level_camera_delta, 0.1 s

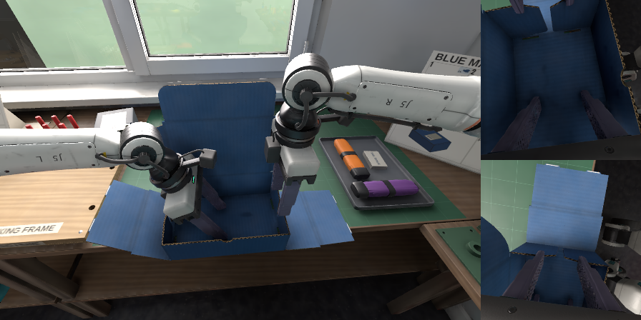R 88 379 284, -1 100 0, 9 0 -100, 57. L -48 449 271, 41 91 4, 9 0 -100, 70. Base. Head -5 43. Camera 1228, 0 69 73, 100 0 0

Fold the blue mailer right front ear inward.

R501512502498500500502 L494481498499500501501 B500500500
